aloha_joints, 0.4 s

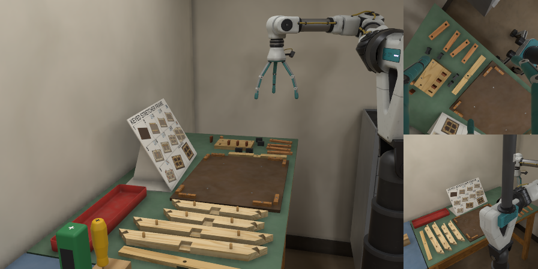R joints 57 110 -50 123 103 -91 -73, 311 -571 280, 0 0 -100, 0 100 0, 175, tips 0 -96 200, 83 48 200, -83 48 200. Torso joints 454. Base. Camera 446 1044 556, 11 -96 -27, -99 -11 -2
[0.988, 1.920, -0.868, 2.143, 1.803, -1.592, -1.277, 1.00, 0.000, -0.096, 0.200, 0.083, 0.048, 0.200, -0.083, 0.048, 0.200, 0.454, 0.000, 0.000, 0.000]

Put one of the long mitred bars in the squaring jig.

[0.869, 1.970, -0.773, 2.144, 1.847, -1.536, -1.296, 1.00, 0.000, -0.096, 0.200, 0.083, 0.048, 0.200, -0.083, 0.048, 0.200, 0.414, 0.000, 0.000, 0.000]
